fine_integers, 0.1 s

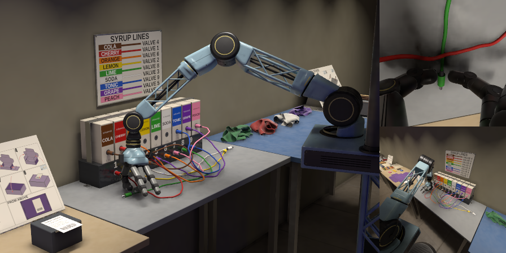R 828 241 19, -5 17 -98, -87 48 12, 17, tips 0 -21 158, 30 125 157, 0 19 160, -30 124 157. Base. Camera -78 2043 781, 34 -91 -24, -94 -35 0
82814,24078,1901,-15594,26608,2633,1679,0,-2118,15776,3034,12464,15705,0,1891,16015,-3034,12447,15668,0,0,0

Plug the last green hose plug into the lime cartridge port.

82640,23675,1028,-15666,26575,2642,1652,0,-2154,15840,3034,12476,15730,0,1936,16028,-3034,12452,15662,-6,0,-1
